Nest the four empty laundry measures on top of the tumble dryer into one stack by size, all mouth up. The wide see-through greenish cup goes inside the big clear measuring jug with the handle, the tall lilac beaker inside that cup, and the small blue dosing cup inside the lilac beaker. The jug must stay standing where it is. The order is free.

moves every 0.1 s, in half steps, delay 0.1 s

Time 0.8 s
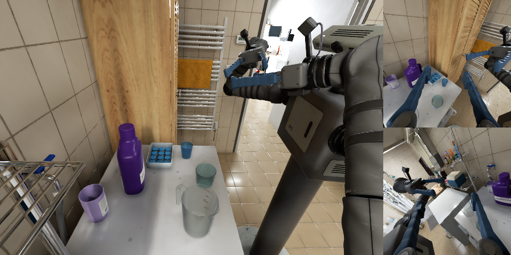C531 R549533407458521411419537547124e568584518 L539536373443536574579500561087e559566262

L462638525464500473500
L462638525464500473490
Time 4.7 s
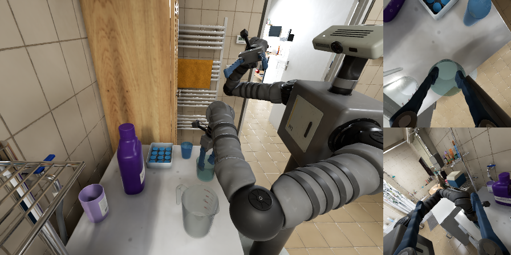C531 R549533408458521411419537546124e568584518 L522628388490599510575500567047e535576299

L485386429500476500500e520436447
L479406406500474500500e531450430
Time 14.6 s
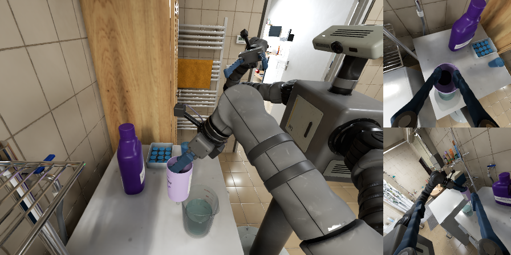C531 R549533407458520411419537546124e568584518 L497590342452584524546500589031e563567259

L587496495
L550498496
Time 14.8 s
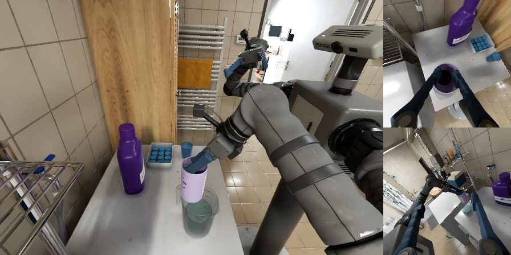C531 R549533407458520411419537546124e568584518 L506589341452584524546500589031e568566255

hold
hold
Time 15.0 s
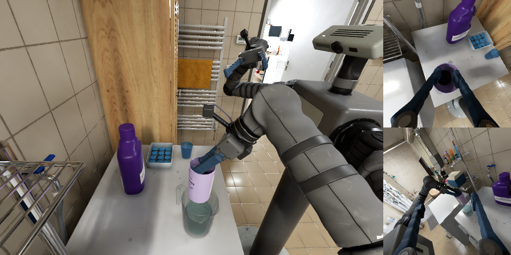C531 R549533408458520411419537546124e568584518 L510589341452584524546500589031e571565254

hold
hold
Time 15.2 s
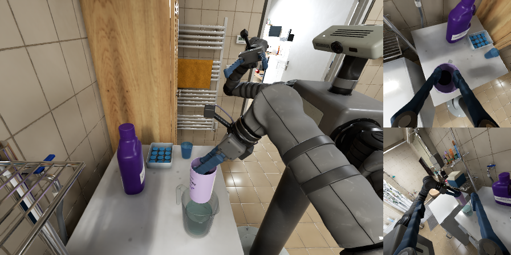C531 R549533408458521411419537546124e568584518 L511589341453585524546500589031e571565253

L500528500
L500558500
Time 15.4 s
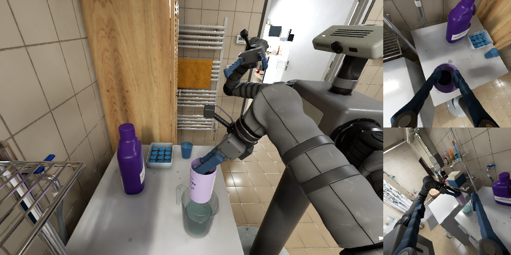C531 R549533408458521411419537546124e568584518 L511589341453585525546500589031e571565253

L500590500
L500606500
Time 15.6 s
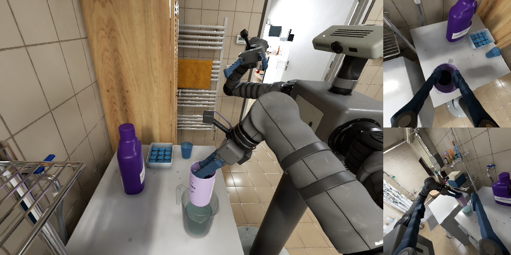C531 R549533408458521411419537546124e568584518 L511595341453585524546500589031e572567253

L502616500
L502616500
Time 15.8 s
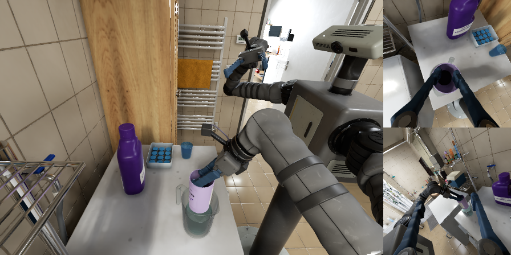C531 R549533408458520411419537546124e568584518 L511604341453585524546500589031e574570252

L502606500
L502592500
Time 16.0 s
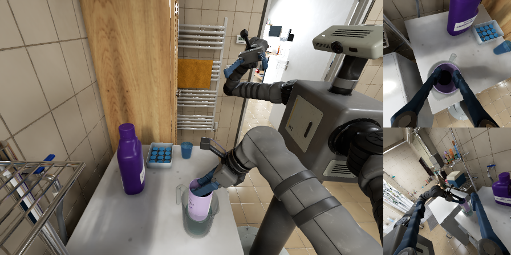C531 R549533408458521411419537546124e568584518 L511614341453585525546500589031e576574251

L500574498
L502560500
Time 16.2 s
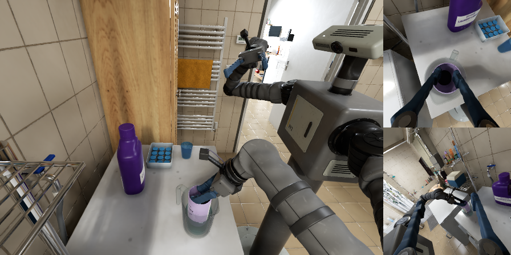C531 R549533408458521411419537546124e568584518 L511621341453585525546500589031e578577251

L500538500
L500522500
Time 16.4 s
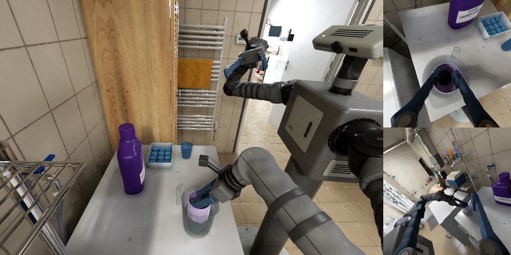C531 R549533408458521411419537546124e568584518 L511626341453585525546500589031e579579250

hold
L500504500
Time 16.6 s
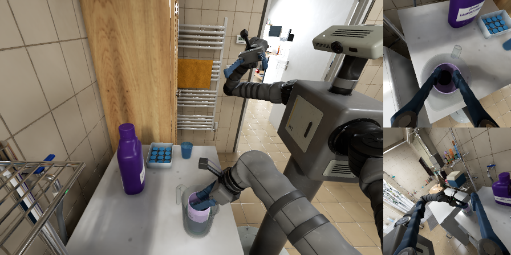C531 R549533408458521411419537546124e568584518 L511628341453585525546500589031e579580250

hold
L500500500500500500490
L500500500500500500490
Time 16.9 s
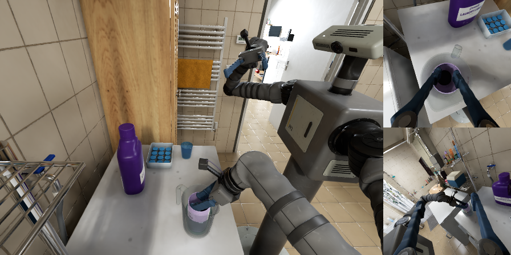C531 R549533408458521411419537546124e568584518 L511628341453585525546500589031e579580250

L500500500500500500490
hold
hold
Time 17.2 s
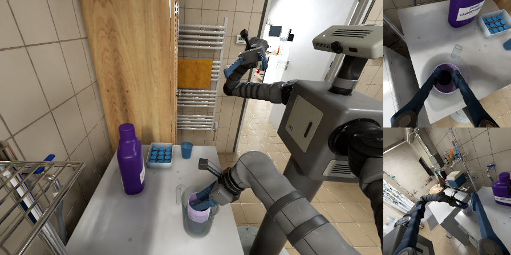C531 R549533408458521411419537546124e568584518 L511628341453585525546500589031e579580250

L500500500500500500479
hold
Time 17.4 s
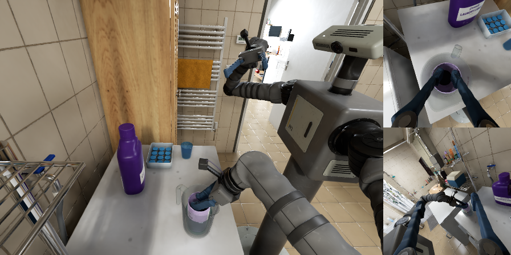C531 R549533408458521411419537546124e568584518 L511628341453585525546500589021e579580250

hold
hold
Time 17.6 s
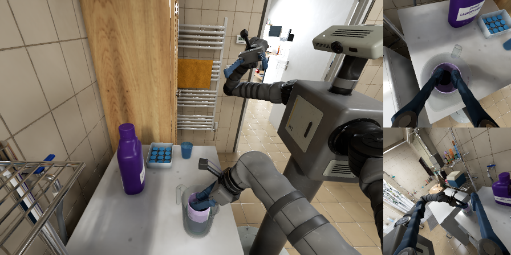C531 R549533408458521411419537546124e568584518 L511628341453585525546500589014e579580250

hold
hold
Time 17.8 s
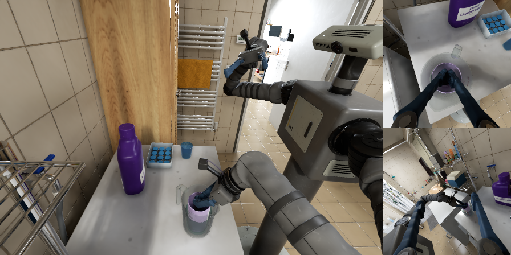C531 R549533408458521411419537546124e568584518 L511628341453585525546500589000e579580250

hold
L513476493
L527450492
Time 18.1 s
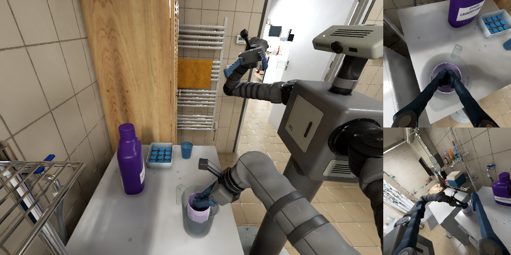C531 R549533408458521411419537546124e568584518 L511628341453585525546500589000e579580250

L540424507498500498500
L542418533496500494500
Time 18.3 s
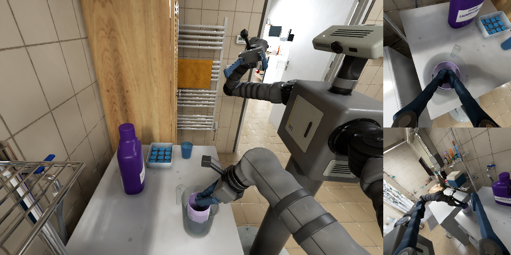C531 R549533407458521411419537546124e568584518 L513625340453585525546500589000e580578249

L527440572493500487500
L506474603491500483500
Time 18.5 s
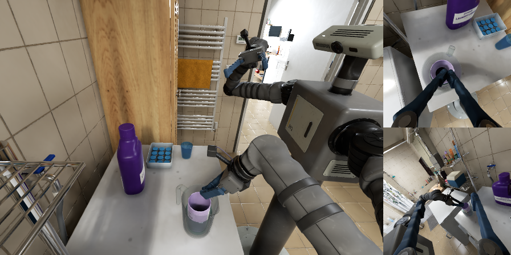C531 R549533407458521411419537546124e568584518 L516618342454585524546500589000e578576250

L488504623489500481500
L480520629491500483500
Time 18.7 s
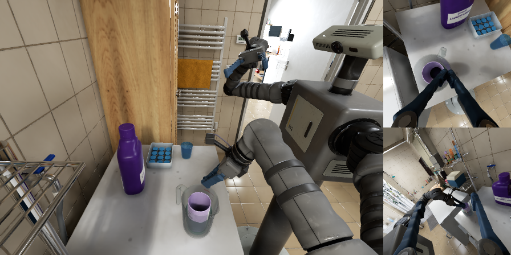C531 R549533407458521412419537547124e568584518 L517614352459589522546500589000e568576257

L478524629491500483500
L476526629491500485500
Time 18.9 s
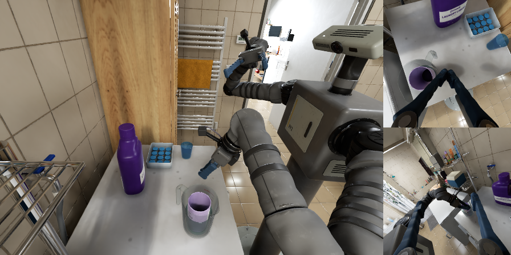C531 R549533407458521412419537547124e568584518 L515616363463591519546500589000e555577268

L476526631491500485500
L476526631493500485500
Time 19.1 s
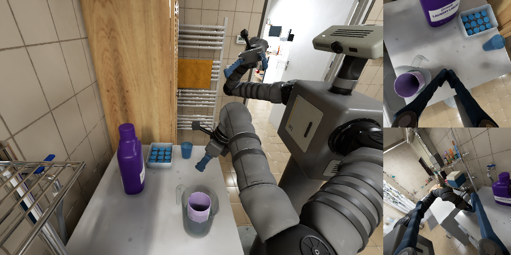C531 R549533407458521412419537547124e568584518 L513618374468593516546500589000e545577279

L476526631493500483500
L476526629493500483500
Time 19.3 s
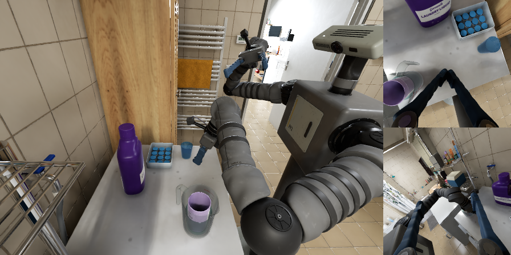C531 R549533407458521412419537547124e568584518 L511621385472595514546500589000e538576291

L476526629493502485500
L476526629493502485500
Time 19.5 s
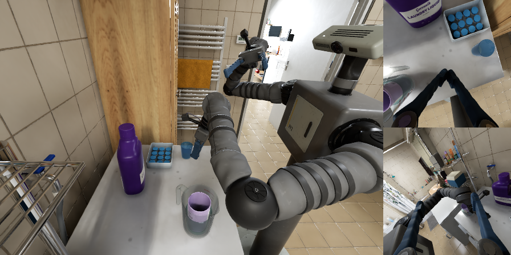C531 R549533407458521412419537547124e568584518 L509622393476596512546500589000e533576303

L476526629493500485500
L476526629493500485500
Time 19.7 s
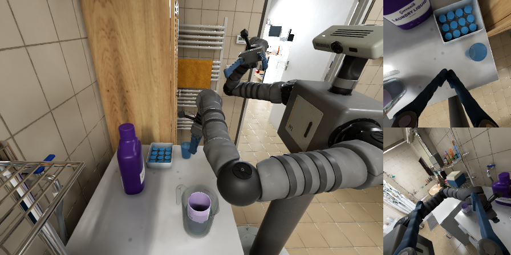C531 R549533407458521412419537547124e568584518 L507625404481598510546500589000e530575316

L476526629493500485500
L477524623493500487500
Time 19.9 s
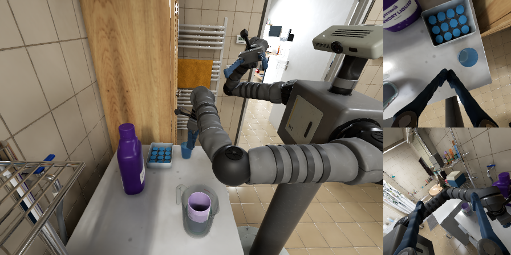C531 R549533407458521412419537547124e568584518 L505627417487599506546500589000e529575329

L480520603495500490500
L486514575
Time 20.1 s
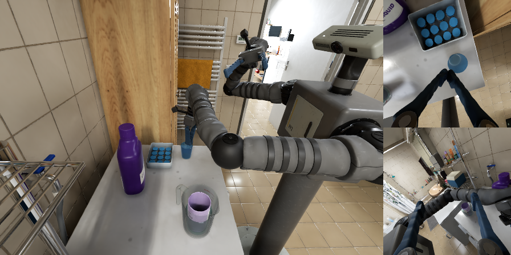C531 R549533408458521412419537547124e568584518 L503629428491600504546501589000e529574342

L491508543500500496500
hold
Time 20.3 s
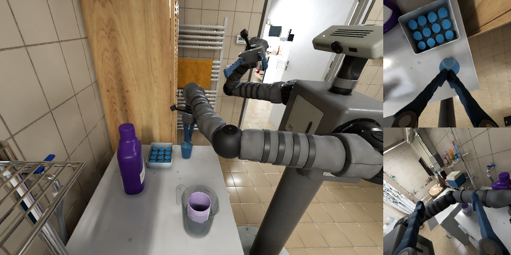C531 R549533408458521412419537547124e568584518 L502631434493600503546501589000e531573351

hold
hold
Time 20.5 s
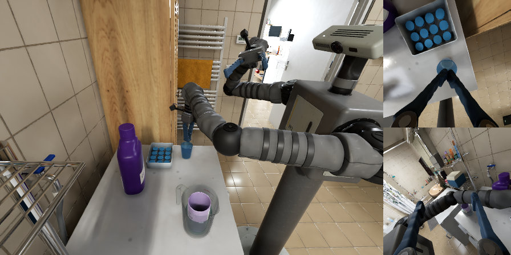C531 R549533408458521411419537546124e568584518 L501631435494600503546500589000e532573354

hold
L496526500
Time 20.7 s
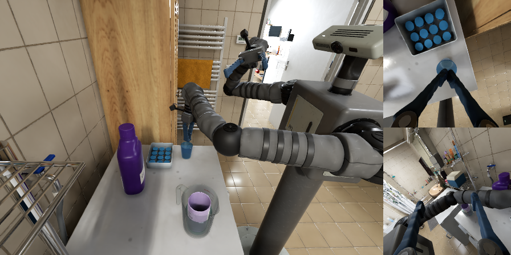C531 R549533408458521411419537546124e568584518 L501631435494600503546500589000e532573354

L494550502e504538502
L494566502
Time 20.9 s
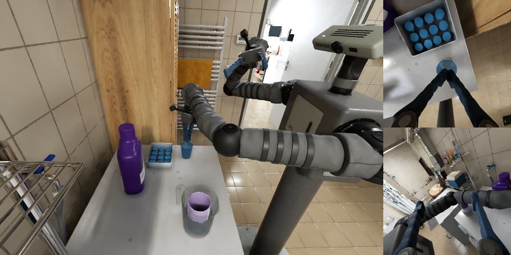C531 R549533408458521411419537546124e568584518 L501633435494600503546500589000e532573354

L496562504
L498544502
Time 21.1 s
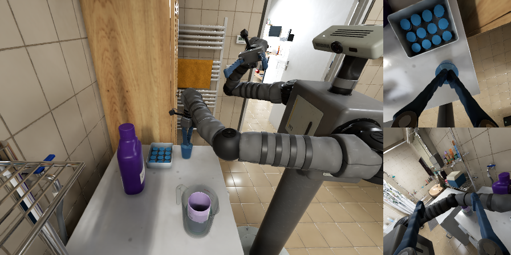C531 R549533408458521411419537546124e568584518 L501637435494600503546500589000e532577355

L498528500500500502523
L498510500
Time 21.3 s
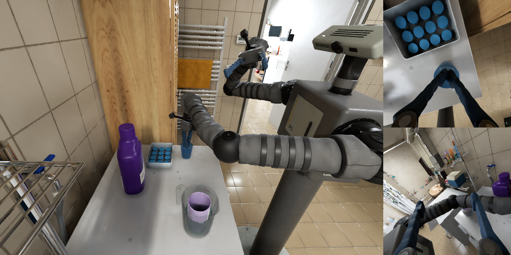C531 R549533408458521411419537546124e568584518 L501642436494600503546500589000e533580355

hold
L500498500500500500500
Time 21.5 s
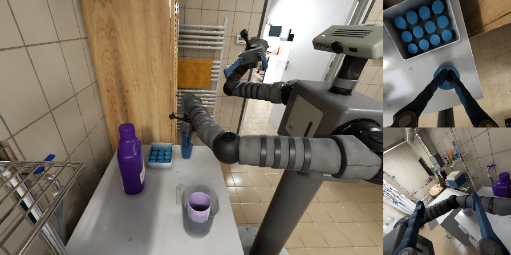C531 R549533407458521411419537546124e568584518 L500643436494600503546500589000e533581355

hold
hold
L500500500
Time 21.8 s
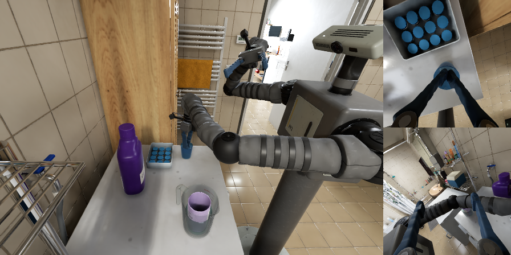C531 R549533408458521411419537546124e568584518 L500643436494600503546500589000e533581355

hold
hold
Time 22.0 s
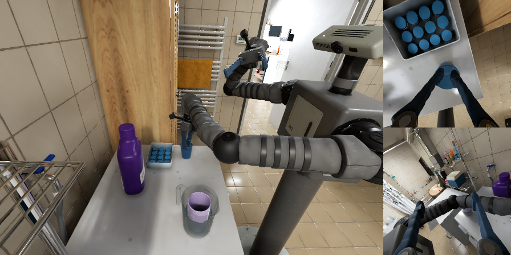C531 R549533408458521411419537546124e568584518 L500643436494600503546500589020e533581355

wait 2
L500482500
L500460498
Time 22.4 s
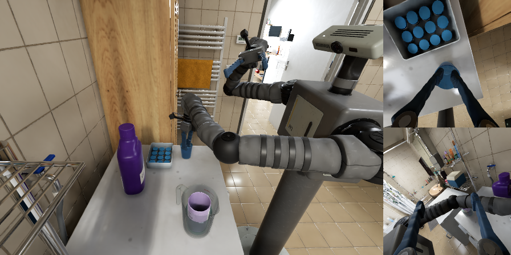C531 R549533408458521411419537546124e568584518 L500643436494600503546500589020e533581355

L500422494
L501392484
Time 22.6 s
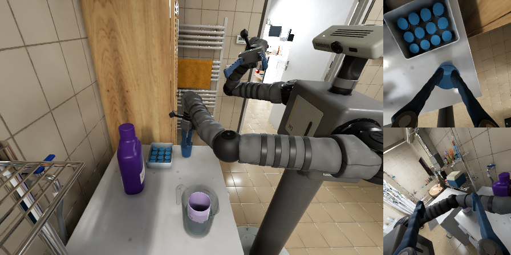C531 R549533408458521411419537546124e568584518 L500639435494600503546500589020e533579355

L505374466
L508372446e486426449
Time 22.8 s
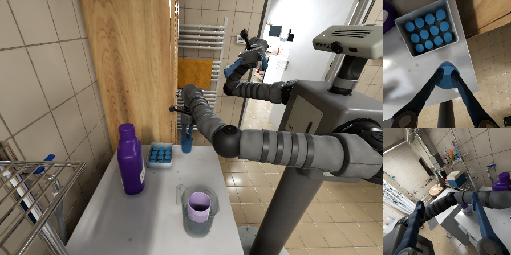C531 R549533408458521411419537546124e568584518 L500630434493600503546500589020e532574354

L510384423
L512402401
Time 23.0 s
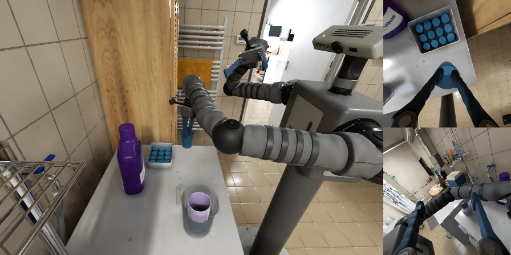C531 R549533408458520411419537546124e568584518 L501619429493600503546500589020e530567350

L515426381
L516448367
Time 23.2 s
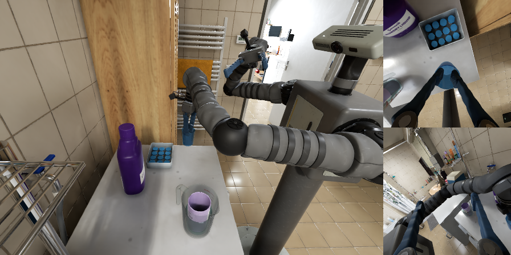C531 R549533408458520411419537546124e568584518 L502611421493600504546500589020e529562342

L517468359
L517482355e513500363
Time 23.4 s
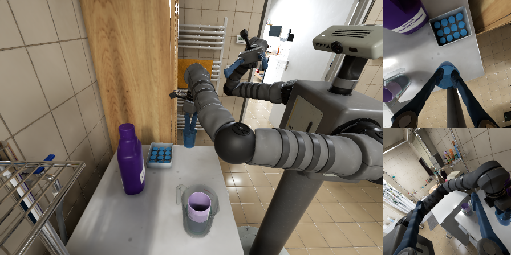C531 R549533408458520411419537546124e568584518 L504606410493600504546500589020e529559331

L519490353
L519494353
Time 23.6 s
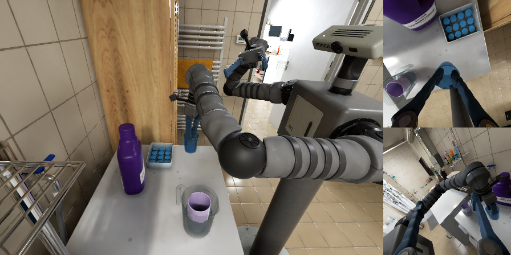C531 R549533408458520411419537546124e568584518 L505605398493600504546500589020e529559319

L519494353
L519494353
